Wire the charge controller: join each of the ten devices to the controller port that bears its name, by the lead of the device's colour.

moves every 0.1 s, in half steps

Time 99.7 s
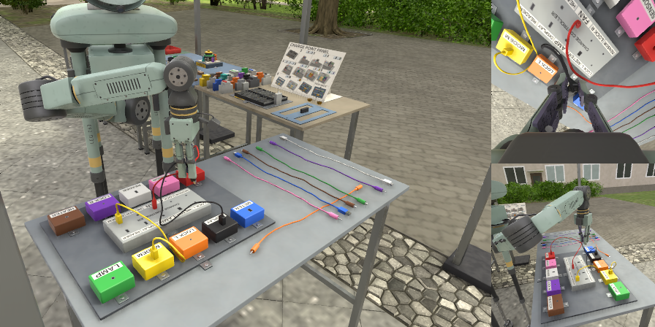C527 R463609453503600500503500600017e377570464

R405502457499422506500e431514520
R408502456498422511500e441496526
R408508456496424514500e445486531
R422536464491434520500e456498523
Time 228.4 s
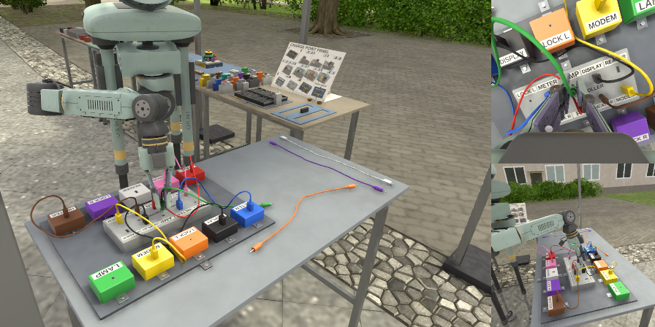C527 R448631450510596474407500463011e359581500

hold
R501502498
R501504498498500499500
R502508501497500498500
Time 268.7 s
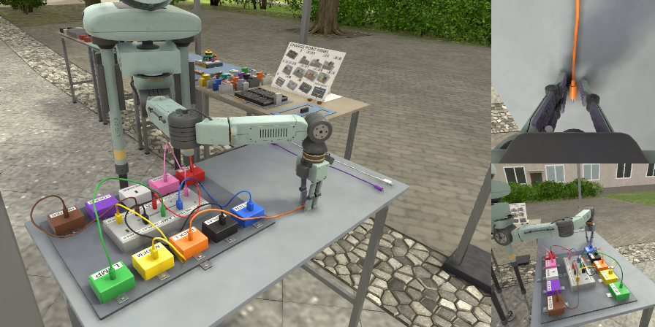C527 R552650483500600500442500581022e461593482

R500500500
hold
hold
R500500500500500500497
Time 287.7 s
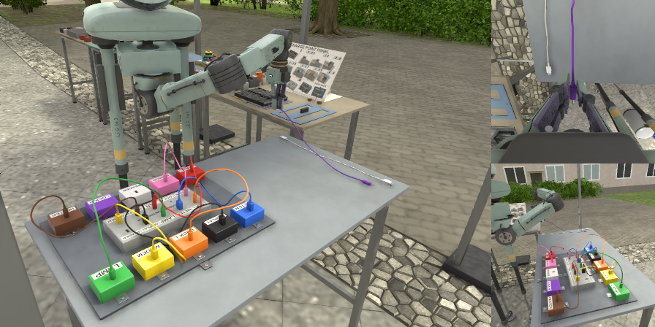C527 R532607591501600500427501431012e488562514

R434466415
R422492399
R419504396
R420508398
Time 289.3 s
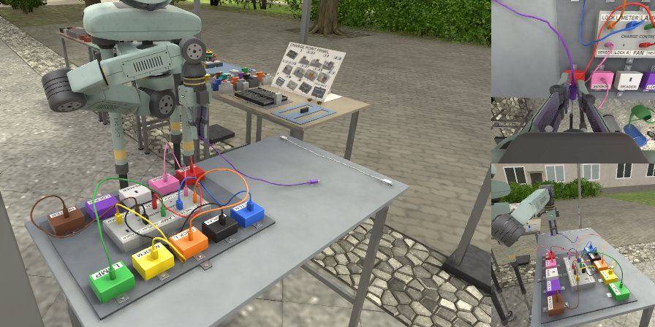C527 R464605504504600497426501432012e380571488

R421494401493502496500e396502572
R420494398495502497500e413506567
R421496401495500497500e430508561
R423510402491500495500e435516560
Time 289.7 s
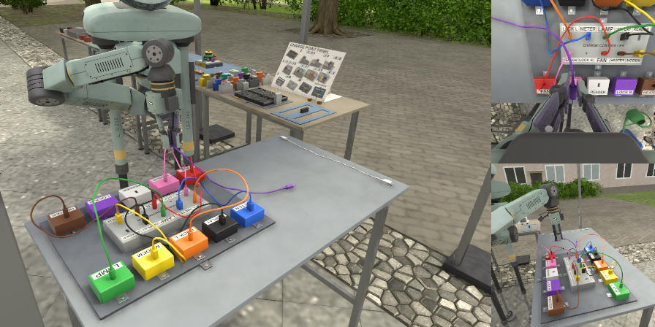C527 R447604483507599493426501433012e360572502

R430530413489500491500e442542548
R448568438482500487500e441578542
R472602468478502483500e441600547
R490620490474502481500
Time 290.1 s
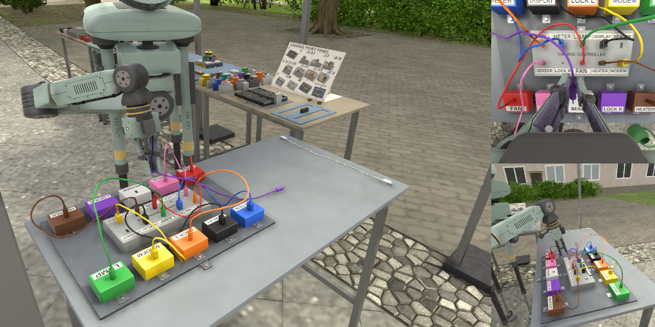C527 R437621471518596481425500433012e347587513

R497616501475500479500
R498594508482500483500
R496564511488500489500
R495530513495500497500
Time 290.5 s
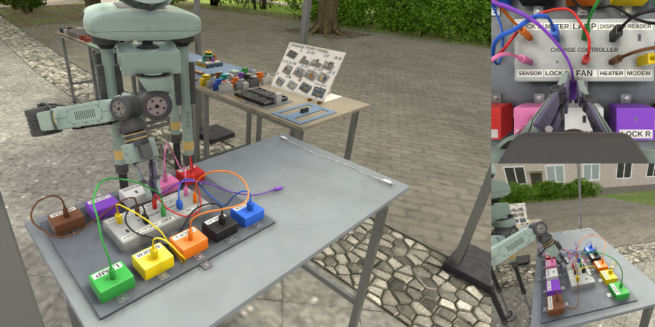C527 R436639473528591469426500433012e339607525

R492504514501500503500
R490488510508500507500
R490484510511500509500
R487484515514500512497
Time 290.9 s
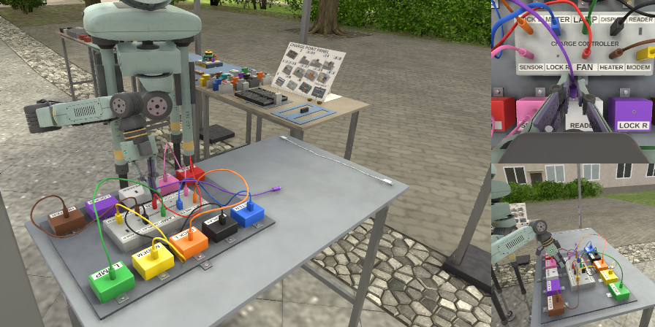C527 R434636475524594474426500433012e339605525

R485484519514500512500
R486488517512500511500
R488490514511500509490
R492476509509500508500
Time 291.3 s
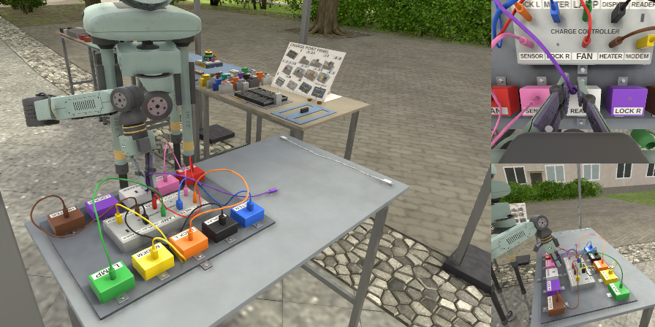C527 R431633478517597481426500433012e340599523

R498454503509500508500
R502422497510500510500
R506398494512498511500
R519384488514496512500
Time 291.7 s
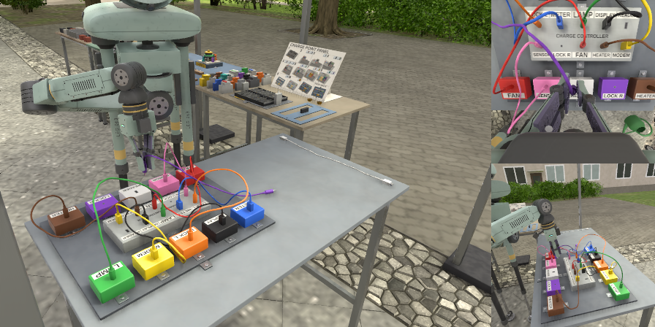C527 R432615478510599489426500433011e345586516

R537392480512492511500
R570430462508484507500
R591484451500478500500e574472427
R580544458493480492500e541516450
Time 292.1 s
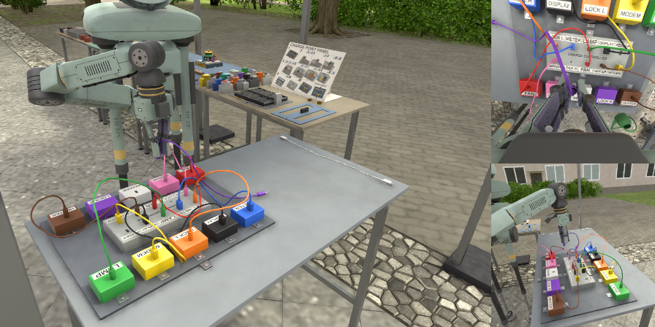C527 R447605470507600494435500424011e360572502

R550588473486488485500
R523606488483494481500
R506598497485498482500
R500574500490500485500
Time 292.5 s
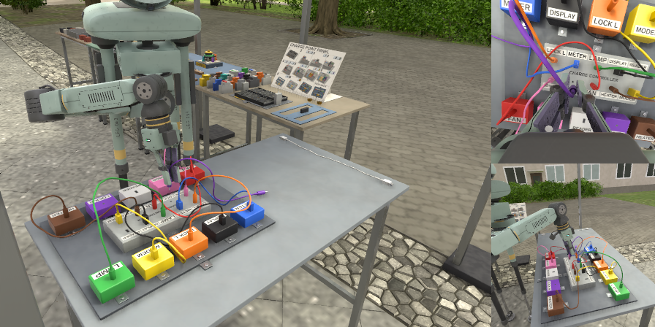C527 R451625467519597485438500422011e357586501

R499546502
R499522502498500496500
R500512500
R500506500
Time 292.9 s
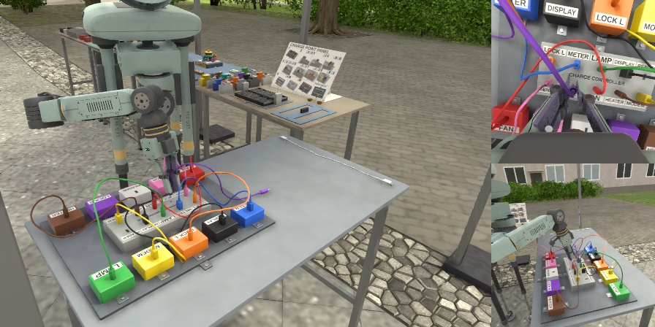C527 R451630468521596483438500422011e354592503

R500504500
hold
hold
hold
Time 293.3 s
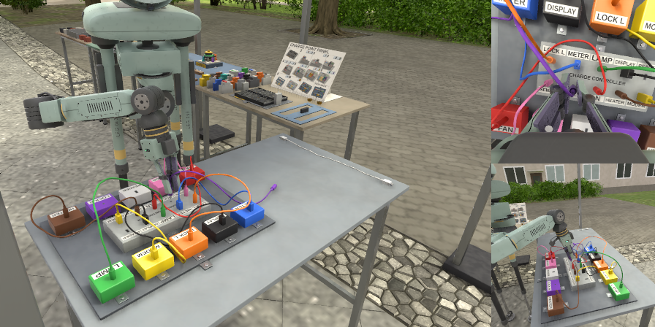C527 R451630468521596483438500422011e354592503

hold
hold
hold
hold
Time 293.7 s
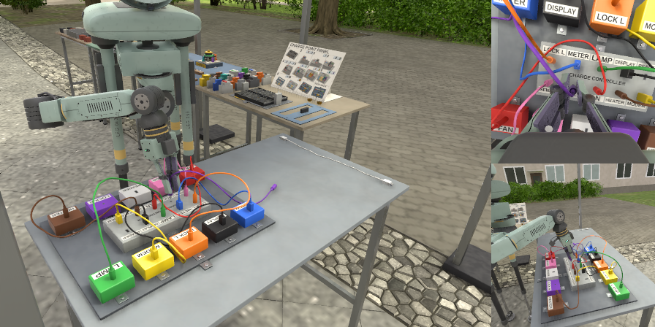C527 R451630468521596483438500422011e354592503

hold
hold
R500502500
R501504498
R501508498
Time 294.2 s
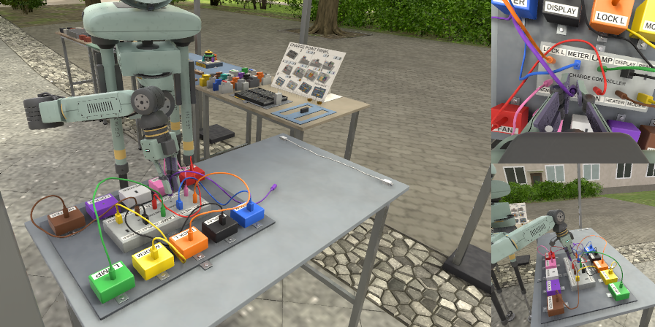C527 R451631467521596483438500422011e354592503

R503510499
R503510499
R500512500
R500512500
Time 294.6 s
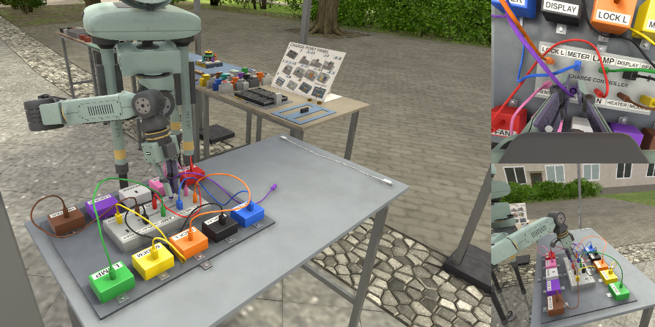C527 R451633467521596483438500422011e354594503

R500512500
R501512498
R501514498
R501514498
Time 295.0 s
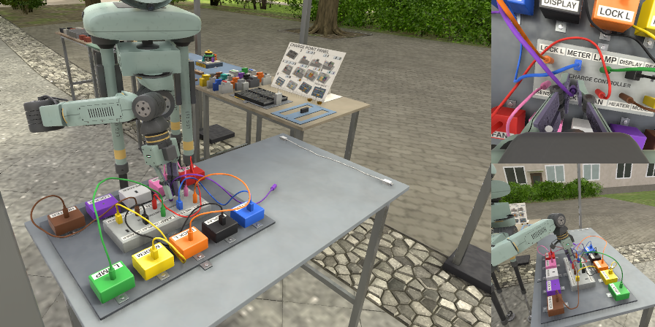C527 R451635467521596483438500422011e354594503

R501516498
R501520498
R501522498
R501518498
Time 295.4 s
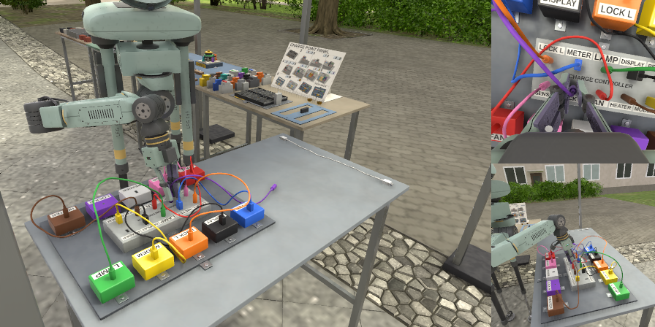C527 R451636467522596483438500422011e353595503

R501520498
R501524498500498500500
R501502498500500500500
R501500498
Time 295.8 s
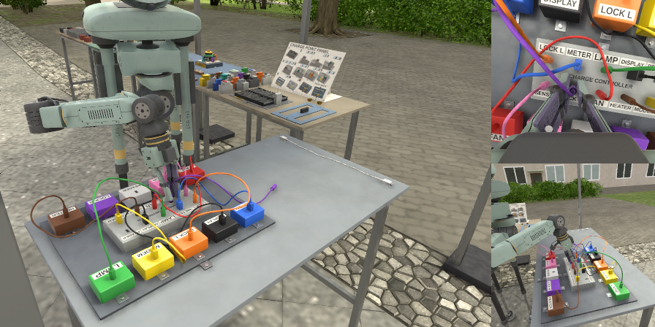C527 R451636467522596483438500422011e353595503

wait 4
R501496498
R501494498
hold
hold
R500500500500500500500
hold
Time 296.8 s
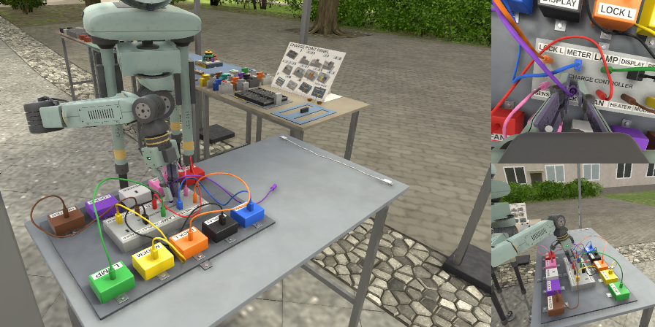C527 R451636467521596483438500422011e353595503

hold
hold
R500500500500500500510
hold
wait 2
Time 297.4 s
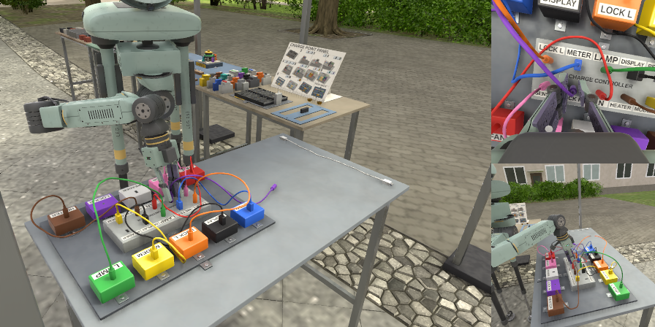C527 R451636467522596483438500422022e353595503

hold
hold
R499494502
R496478502
R491458508
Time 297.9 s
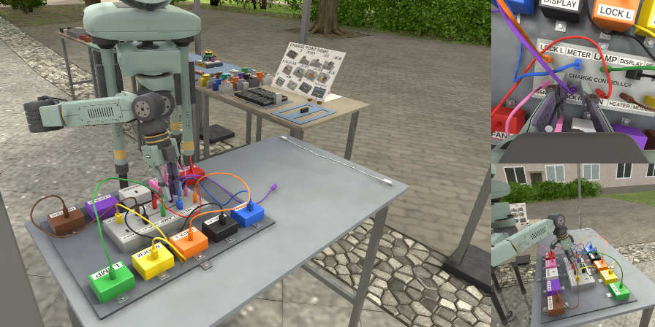C527 R451634468521596483438500422022e353594503

R479438516503498506500
R470428524510498515500
R461430531519500523500
R462424534522502526500
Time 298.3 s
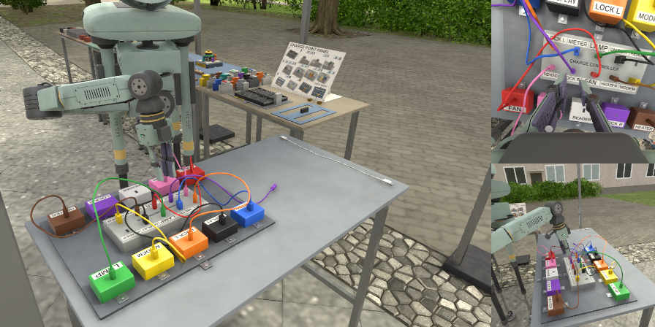C527 R445620472512599490438500421022e354583504

R480410527519504523500
R512412523514514515503
R559446525508530507500e558422480
R596480530502544504500
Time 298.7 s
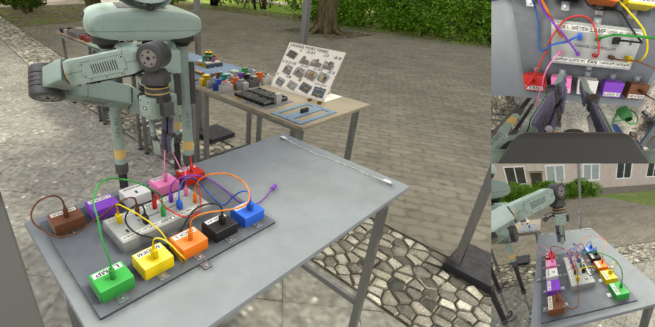C527 R448604478501600500430500429025e363567502

R607502534502548501500e582448462
R609506535500550500500e586474451
R610506534501550498500e596496442
R610502534503550499500e606514437
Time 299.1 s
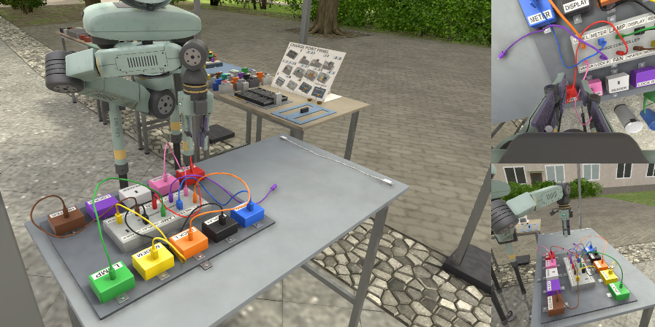C527 R471604486499600500409499459025e383559492

R609496535503548499500e604504452
R609492535504548500500e609498464
R606486536505550499500e609502471
R606484536505550499500e608508477
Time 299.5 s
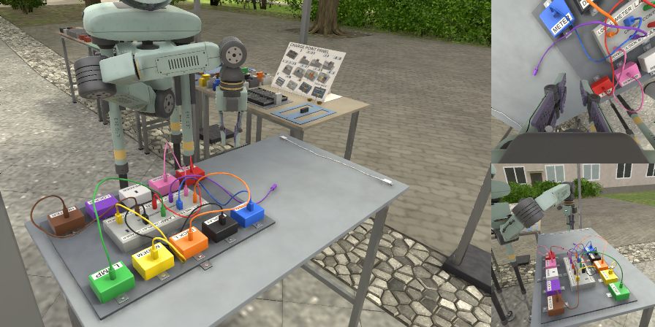C527 R494602493499600504400499495025e407560483

R603480534508548498500e600496491
R604478535508546498500e600500495
R604486535506548497500e596502502
R595512532504544498500e580504505
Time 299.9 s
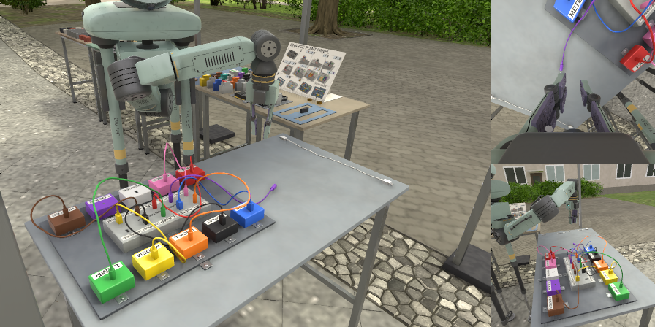C527 R517598501502600509404499529025e429560482

R566558522499530497500e558534492
R537596512494516499500e533558480
R516618505493508500500
R504618500492502502500
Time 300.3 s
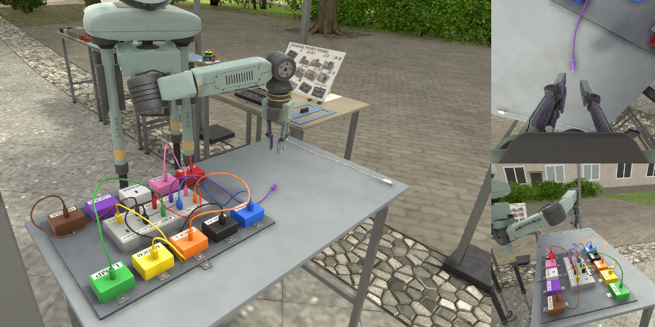C527 R527616504503600506410500544025e438569479

R498612499491500504500
R497596501494500503500
R499566502495500501500
R500536500
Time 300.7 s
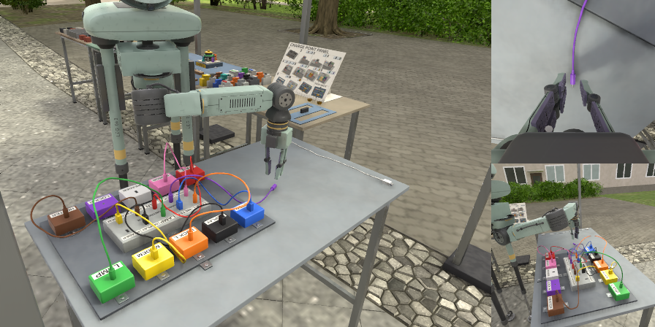C527 R526636505500600500410500544025e440576477

R500514500
R500506500
hold
hold
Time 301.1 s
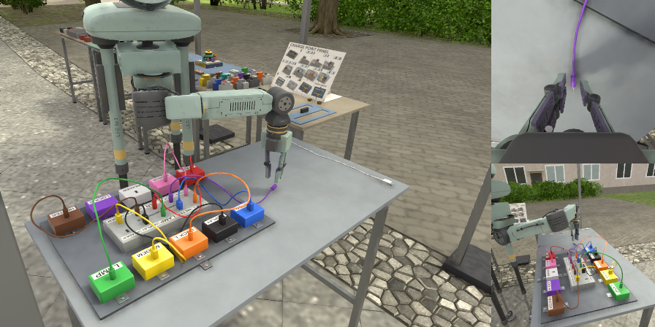C527 R526638505500600500410500544025e440577477

hold
R500512500
R498524499
R498538499
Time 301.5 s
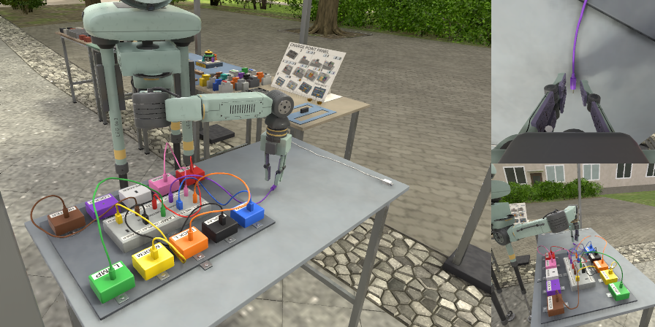C527 R526642504500600500410500544025e440578477

R500544500500502500500
R500538500
R500526500
R500514500
